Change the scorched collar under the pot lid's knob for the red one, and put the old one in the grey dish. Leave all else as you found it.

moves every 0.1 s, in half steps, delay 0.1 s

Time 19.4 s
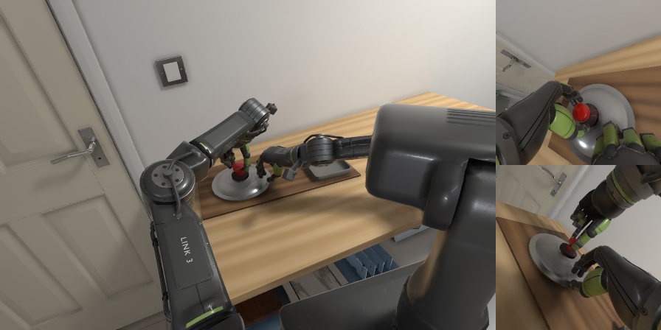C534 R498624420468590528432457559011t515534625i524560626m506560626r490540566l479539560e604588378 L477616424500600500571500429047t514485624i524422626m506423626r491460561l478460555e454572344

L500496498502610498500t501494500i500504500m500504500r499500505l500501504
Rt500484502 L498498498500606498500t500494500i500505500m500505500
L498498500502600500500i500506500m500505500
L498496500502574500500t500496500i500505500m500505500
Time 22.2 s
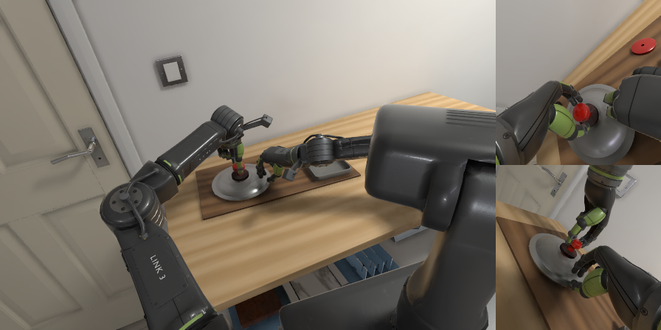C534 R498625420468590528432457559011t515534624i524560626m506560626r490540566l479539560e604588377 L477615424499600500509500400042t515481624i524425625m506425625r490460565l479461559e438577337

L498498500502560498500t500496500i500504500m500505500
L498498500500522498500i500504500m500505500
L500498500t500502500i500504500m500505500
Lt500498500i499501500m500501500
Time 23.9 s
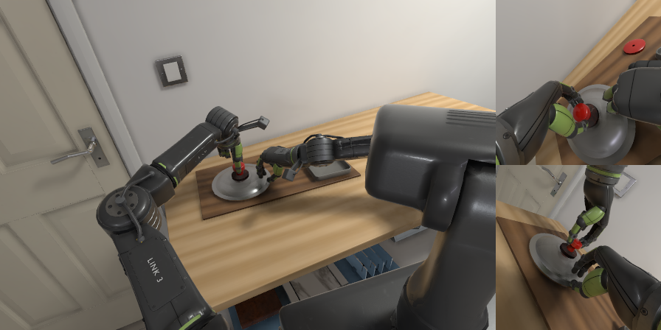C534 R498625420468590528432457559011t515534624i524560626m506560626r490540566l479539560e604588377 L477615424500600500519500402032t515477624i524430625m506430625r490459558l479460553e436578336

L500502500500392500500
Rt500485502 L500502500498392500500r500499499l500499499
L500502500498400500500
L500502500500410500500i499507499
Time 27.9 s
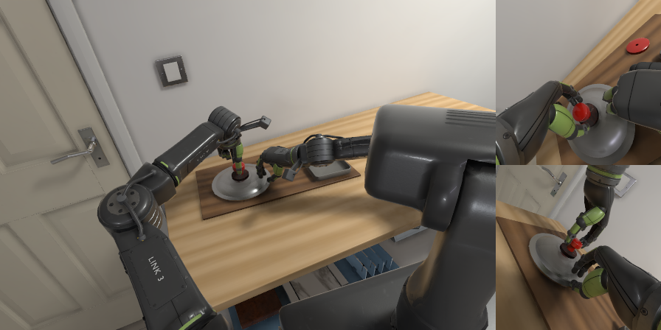C534 R497625420468590528432457559011t515534624i524560626m506560626r490540566l479539560e604588378 L477615424499600500504500400042t515481625i524425625m506425625r491460565l478461559e437578337

L498498500502548498500t500495500i500505500m500505500
Li500505500m500505500
Lt500501500i500501500m500505500
Rt500486503 Lt500495499i500502499m500502499r500500499
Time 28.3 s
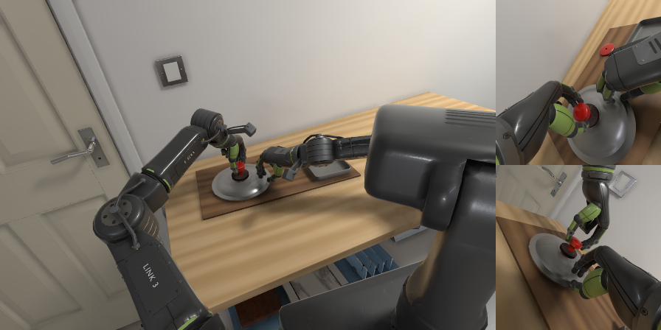C534 R497625420468590528432457559011t515533624i524560626m506560626r490540566l479539560e604588377 L477615424500600501473501404034t515478625i524429626m506429626r491460566l478461559e433583336

L500498498500488500500t501488497i499505499m500504498r500500498l501500498
L502500498500454500500t502481495i499509498m500507497r500500497
L502498500500420500500m500508497r500500497l501499497
Rt501486502 L502498500500402500500t502483496i499510498m500509497r500500497
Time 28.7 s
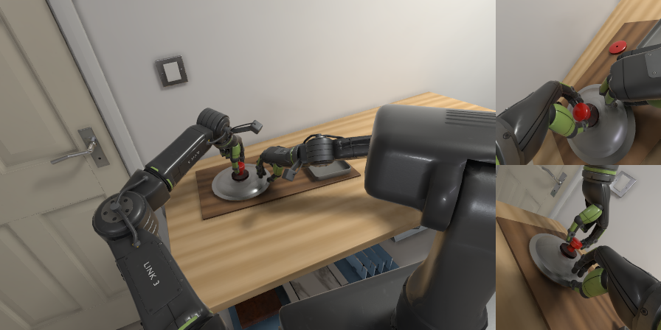C534 R497625420468590528432457559011t515534624i524560626m506560626r490540566l479539560e604588377 L477615424500600500497500400032t515476624i524429625m506430625r491460564l479461558e434581335

L500500500500396500500r500500497l500500498
L500500500500392500500r500500497l500500498
Rt501486502 L500500500498392500500r500500497l500500498
L500500500498400500500
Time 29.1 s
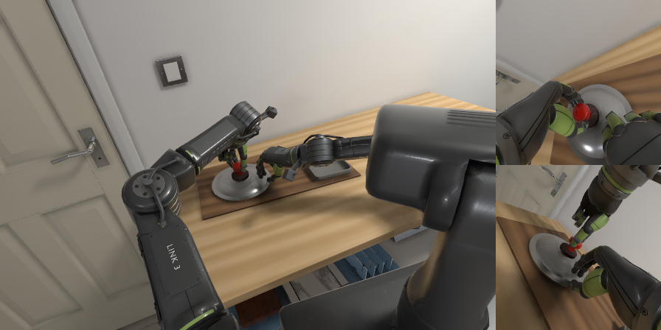C534 R498625420468590528432457559011t515534624i524560626m506560626r490540566l479539560e604588378 L477615424501600501569500427032t514477624i524430625m506430625r491460561l479460555e446574341

L500500500498408500500t503482496i498508498r499500497l500499498
R500514498 L500500498498426500500t502490498i499504499m500504499r500500499l500500499
L500500498500460500500t501499500i501500500m500501500r500500501l500500501
L500500498500502500500t501502500i501498500m500498500
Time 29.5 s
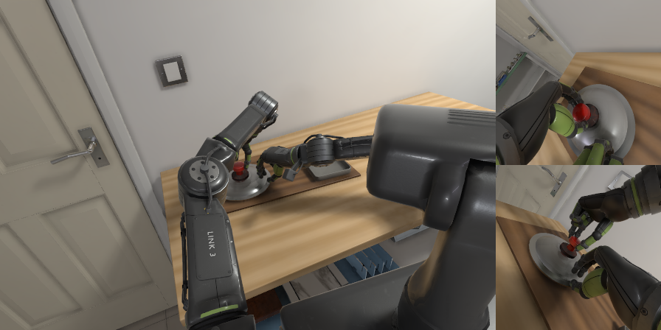C534 R498625420468590528432457559011t516534624i524560626m506560626r490540566l479539560e604588378 L477615424500600501598500481033t513478624i524430625m506430625r491460559l479460553e469576349

Rt500486503 L498500498500548500500t501504500i500496500m500496500
L498500498500578500500t501506500i499493500m500493500r500500502l500500501
L498498498500596500500t500506500m500494500r500500503l500500502
L502496498500606500500t500503500r500499503
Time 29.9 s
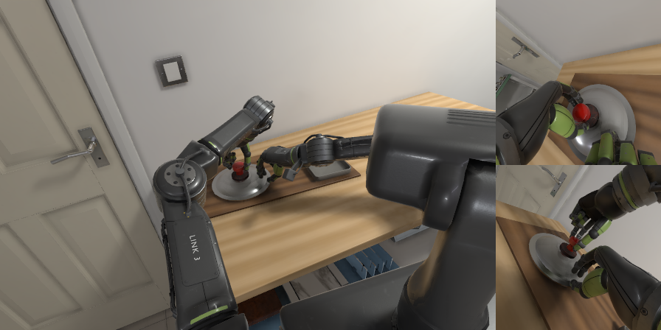C534 R498625420468590528432457559011t516534624i524560626m506560626r490540566l479539560e604588378 L477615424500600500582500443043t514482624i524425625m506425625r491460561l478460555e458574346

L500498498500608500500i500499500m500499500r499499504
L500498498500610498500t501493500i500505500m500505500r499500504l501501503
L500498498500604498500t501494500
Rt500486503 L500498500502598500500i500505500m500505500r500500501
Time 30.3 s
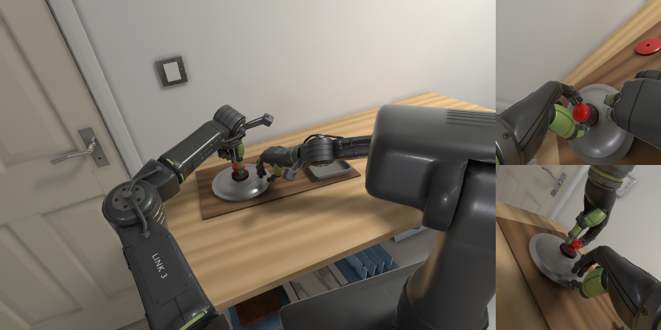C534 R498625420468590528432457559011t515534624i524560626m506560626r490540566l479539560e604588378 L477615424500600500515500401042t515482624i524425625m506425625r490460566l479460558e439577337

Rt500486502 L498498502502572500500t500496500i500505500m500505500
L498498500502532498500t500496500i500505500m500505500
Lt500501500i500502500m500505500
Lt500496499i499502499m500502499
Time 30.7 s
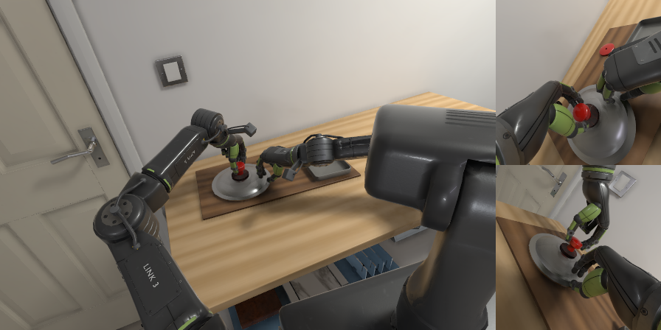C534 R497625420468590528432457559011t515534624i524560626m506560626r490540566l479539560e604588377 L477615424500600501473501404034t515478625i524429626m506429626r490460566l479461559e433583336

Lt500489498i499505499m500504498r500500498l500500499
L500498498500474500500t501482496i499508498m500507497r500500497l500500497
L500498498498436500500i499509498
L502498500498412500500t502483496i499510498m500509497r500500497
L502500500500400500500r500500497l501499498
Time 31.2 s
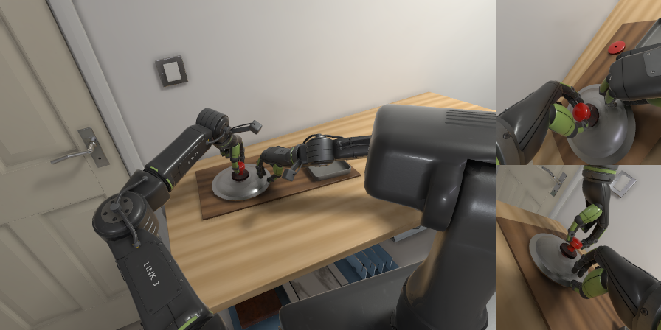C534 R497625420468590528432457559011t515534624i524560626m506560626r490540566l479539560e604588377 L477615424500600500495500400032t515477624i524429625m506430625r490460564l479461557e435580336

L500500500500392500500l501499498
Rt500487503 L500500500500390500500r500500497l501499498
L500500500500396500500l500500498
L500500500500404500500i499508498r500499497l500500498
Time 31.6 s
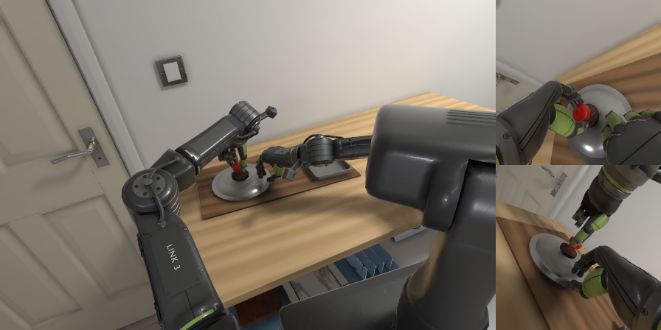C534 R498625420468590528432457559011t515534624i524560626m506560626r490540566l479539560e604588378 L477615424501600501568500427032t515477624i524430625m506430625r490460561l479460554e449574342

L500500500498412500500t502485497i499507499m500507498r500500498
Rt500486502 L502500498498440500500t501493499i500503499m500503499r500500499
L500500498500474500500t501501500i500499500m500499500r500500502l500500501
L500502498500522500500t501503500i500497500m500497500r500500502
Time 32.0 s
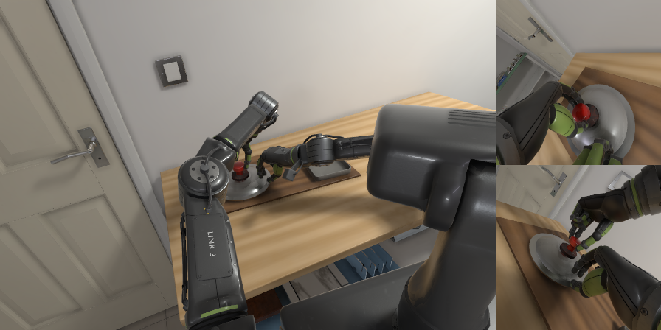C534 R498625420468590528432457559010t515534625i524560626m506560626r490540566l479539560e604588378 L477615424500600501598500479032t514477624i524430625m507430625r490460558l479460552e469575349

L500500498500564500500t501505500i500495500m500496500
L498498498500586500500t501506500i500493500m500494500r500500502l500500502
Rt499486502 L498498498500600500500i499495500
L500498498500608498500t500502500r500500502
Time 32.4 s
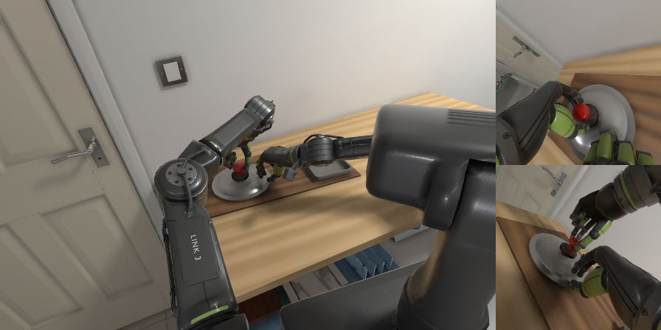C534 R498625420468590528432457559011t515534624i524560626m506560626r490540566l479539560e604588378 L477615424500600501583501445042t515482624i524425625m507425625r490460560l479460554e456573345

L500498498500610498500r500500502l500500502
Rt500486502 L500498498500608500500t500494500i500505500m500505500r500500505l501501504
L500496500502602500500
Rt500486502 L498496500502590498500i500505500m500505500
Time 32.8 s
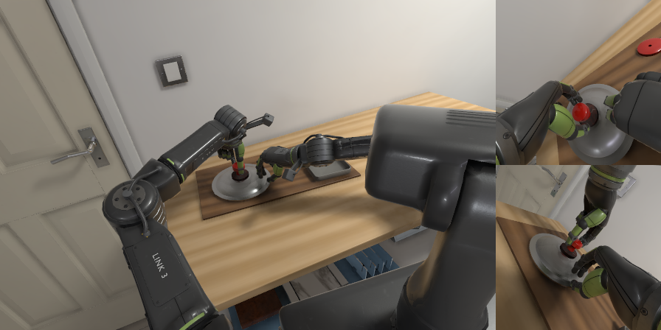C534 R497625420468590528432457559011t515534624i524560626m506560626r490540566l479539560e604588378 L477615424499600500516500401045t515483624i523423625m507423625r490460563l478460557e437577337

L498498500502556498500t500496500i500505500m500505500l500500501
Lt500496500i500505500m500505500
L500498500500502500500t500499500i500501500m500501500
Lt500494499i500502499m500502499r500500499
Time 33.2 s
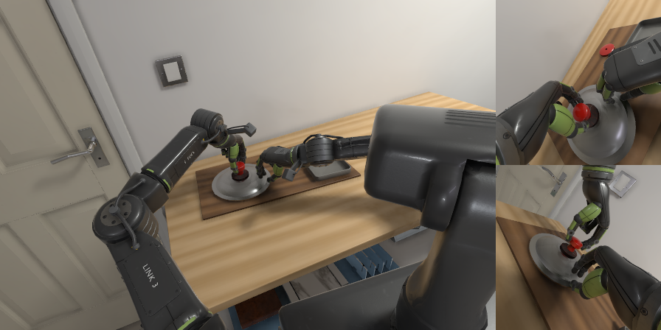C534 R497625420468590528432457559011t515533624i524560626m506560626r490540566l479539560e604588378 L477615424500600501473501404034t515478625i524429626m506429626r490460566l479461559e433583336

Lt501488497i499505498m500505498r500500497l500500497
L500500500500492500500t501482495i499508498m500508497
Rt500487503 L502500500500460500500t501484496r500500497l501500497
L502498500500426500500t501483496i499509499m499508498r500500497l501499498
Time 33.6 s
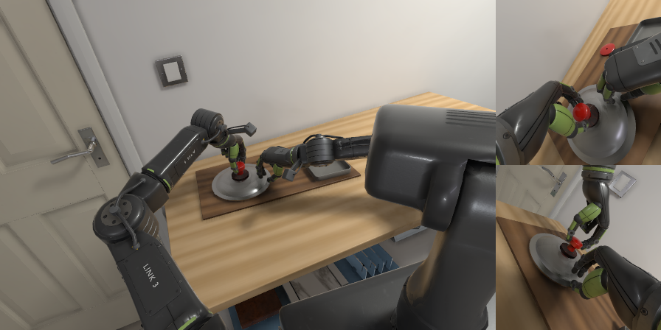C534 R497625420468590528432457559011t515534624i524560626m506560626r490540566l479539560e604588378 L477615424500600501479501402032t515477624i524429625m507430625r490460564l479461557e434581336

Rt501487503 L502498500500406500500l501499498
L500500500500396498500r500500497l500500498
L500500500500392500500r500500497l500500498
L500500500498390500500
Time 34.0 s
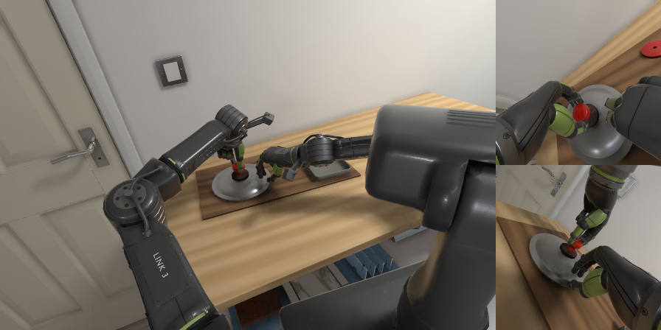C534 R498625420468590528432457559011t515534624i524560626m506560626r490540566l479539560e604588377 L477615424501600501540500408032t514477624i524430625m506430625r491460561l479460555e441575339

L500500500498398500500t503483496i499508498r500499497l500499498
L500500498498408500500
L500502498498422500500t502488498i499505499m500505499r500500499
Rt500486502 L500502498498452500500t500497500i500501500m500501500r500501501l500501501
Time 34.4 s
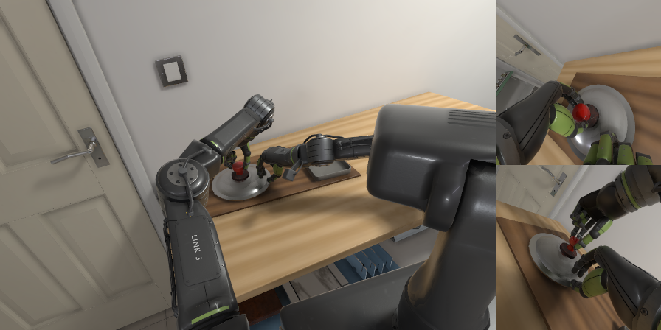C534 R498625420468590528432457559011t515534624i524560626m506560626r490540566l479539560e604588378 L477615424500600501592500462032t514477624i524431625m506430625r491459558l479459552e462574347

L500502498500492500500t500502500i500498500m500498500
Rt499486502 L500502498500540500500t500504500i500496500m500496500
L500500498500574500500t500506500i500493500m500494500r500500501l500500501
L498498498500592500500t501506500i500494500m500494500r500500503l500500503
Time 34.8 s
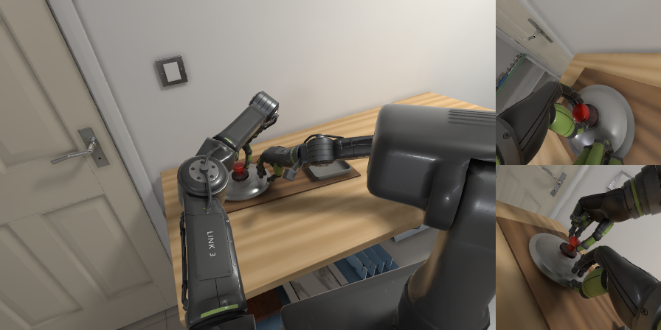C534 R498625420468590528432457559011t515534624i524560626m506560626r490540566l479539560e604588378 L477615425500600501592501461038t514480624i524427625m506427625r491460559l479460553e460574346

L500498498500604498500t501503500m500496500r500500503e395514463
L500498498500610498500i500499500l500500503
L498498498500610500500t501496500i500503500m500503500r499499505l500501504
L500496498500606500500t501494500i500505500m500505500
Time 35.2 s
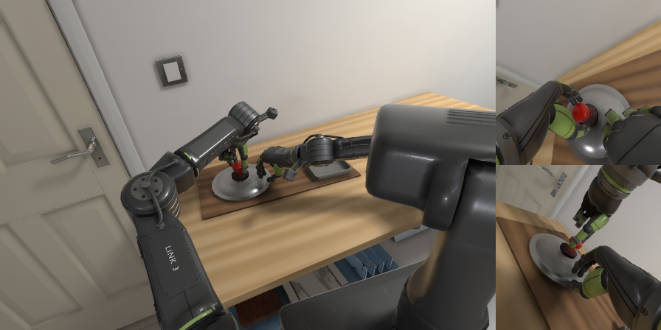C534 R497625420468590528432457559011t515534624i524560626m506560626r490540566l479539560e604588378 L477615424500600500547500412047t514484624i524422626m506422625r491460562l478460556e443576340

L500496498500600500500i500505500
L498498500502578498500t500495500i500505500m500505500r500500501
L498498500502540498500t500496500i500505500m500505500
L500498500t500499500i500506500m501505500
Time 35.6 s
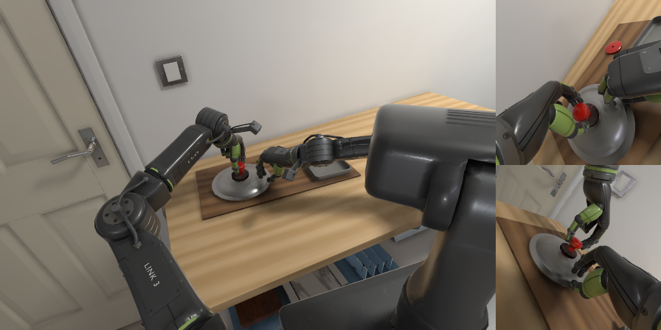C534 R497625420468590528432457559011t515534624i524560626m506560626r490540566l479539560e604588378 L477615424499600500478500402036t515479624i524427626m506427625r490460566l478461559e434583336

Lt500498499i500502499m500501499
Lt500491498i499504499m500503498r500500499l501499499
Rt500487503 L502500498500482500500t500484496i499507498m500506497r500500497l501499497
L502498498500442500500t501482496i499509498m500507498
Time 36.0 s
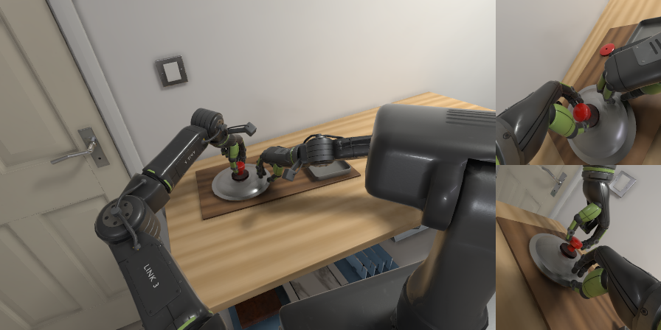C534 R497625420468590528432457559011t515534624i524560626m506560626r490540566l479539560e604588378 L477615424500600500473500404034t516478624i524429625m506429625r490460566l478461559e433584336

L500498500500412500500m500508498r500500497
L500498500500398500500r500500497l501500498
L500500500500392500500l501500498
L500500500500392500500r500500497l500500498
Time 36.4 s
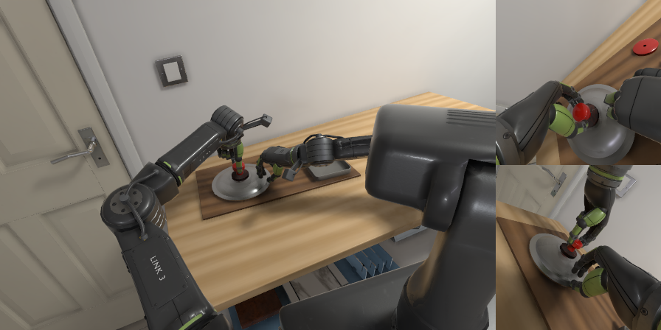C534 R497625420468590528432457559011t515534625i524560626m506560626r490540566l479539560e604588378 L477615424500600500531500405032t514477624i524430625m506430625r490460562l479460556e439577338

L500500500500394500500r500500497l500500498
Rt500486502 L500500500498402500500
L500500500498412500500t503485497i499507499m500507498l500500498
L500500498500436500500t502493499i499503499m500503499l500499500
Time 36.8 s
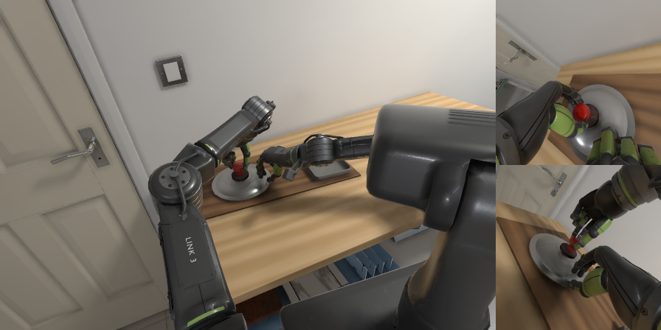C534 R498625420468590528432457559010t515534625i524560626m506560626r490540566l479539560e604588378 L477615424500600501589500454032t514477624i524430625m506430625r490460559l479460554e459575347

L500500498500470500500t501500500i500499500m500499500r500500501l500500501
L498500498500516500500t500503500i500497500m500497500
L498500498500560500500t500505500i500496500m500496500
Rt499485502 L498500498500586500500t500506500i500494500m500494500r500500502l500500502
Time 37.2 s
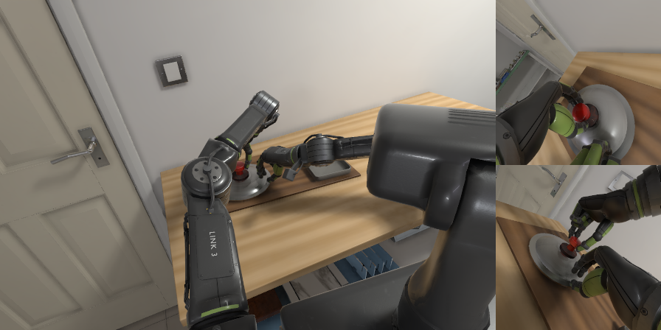C534 R498625420468590528432457559010t515534624i524560626m506560626r490540566l479539560e604588378 L477615424500600501597500475035t514478624i524428625m506428625r490460559l478460554e467576349

L498498498500598500500r500499503
L500496498500606498500t501502500r500500504
Rt499486502 L500496498500610498500r500499503l500500502
L500498498500608500500t501494500i500505500m500505500r500500504l501501504
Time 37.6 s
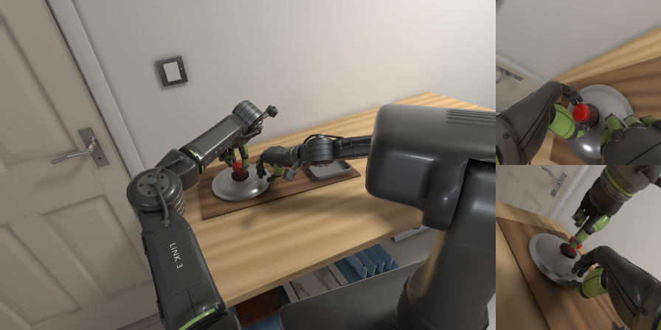C534 R497625420468590528432457559011t515534624i524560626m506560626r490540566l479539560e604588378 L477615424500600500557500418046t514484624i524423625m506422625r490460562l478460556e445575341

L500498500502604500500m500505500
Rt499486502 L500498500502594500500i500505500m500505500
L498498500502560500500t500496500i500505500m500505500
L500498500502522498500t500497500i500505500m500505500
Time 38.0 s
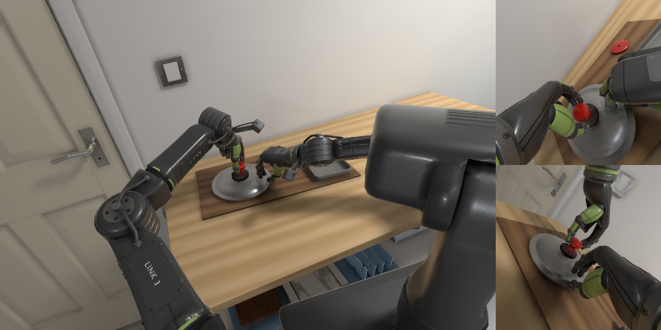C534 R497625420468590528432457559011t515534624i524560626m506560626r490540566l479539560e604588378 L477615424499600500483500401037t515479624i524427625m506427625r490460566l479461560e434582336

L502498500500504498500t500501500i499500500m500505500
Lt500495499i499502499m500501499r500500499
Lt500488497i499505498m500504498r500500497l500500498
L500498498500496500500t500487497i500506499
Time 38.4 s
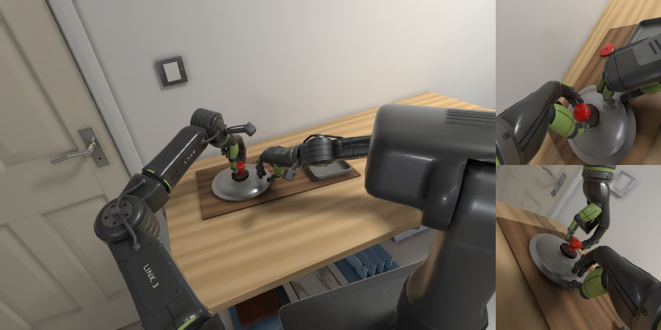C534 R497625420468590528432457559011t515534624i524560626m506560626r490540566l479539560e604588378 L477615424500600501473501404034t516478624i523429625m506429625r490460566l479461560e433583336

L500498498500464500500r500500497l501500497
Rt500487503 L502498500500426500500i499506499m500505498r500500497l501499497
L502500500500406500500t501489498m500506498
L500500500500398500500t502488498i499507499m500507498r500500497l500500498
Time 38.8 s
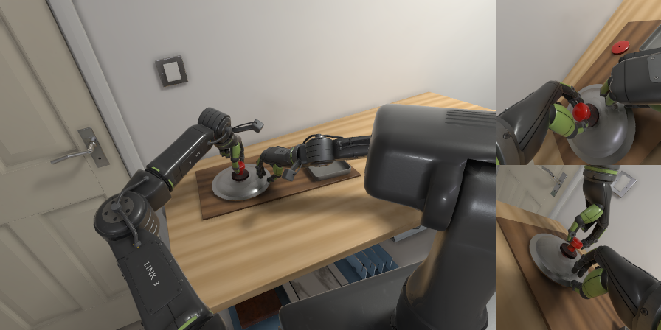C534 R497625420468590528432457559011t514534624i524560626m506560626r490540566l479539560e604588378 L477615424500600500501500400033t514477624i524429625m506429625r490460563l479461557e435580336

Rt500487502 L500500500498392500500t503486497r500500497l500500498
L500500500498392500500t503484497i499508499m499508498l500500498
Rt500486502 L500500500500396500500r499499497l500499498
L500500498500406500500t503483496l500499498
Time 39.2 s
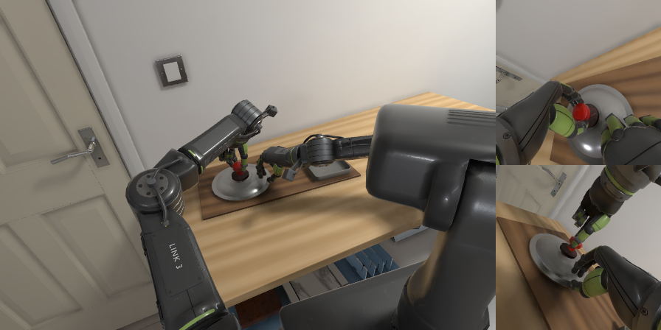C534 R498625420468590528432457559011t515534624i524560626m506560626r490540566l479539560e604588378 L477615424500600501578500437032t514477624i524430625m506430625r491460559l479460554e456574345

L500502498498418500500t502488498i499505499m500505499r500500499
L500502498498450500500t501496500i500501500m500501500r500500501l500501501
L500502498500488500500t500501500i500499500m500498500l500501501
L498502498500534500500t500503500i500497500m500497500r500500501
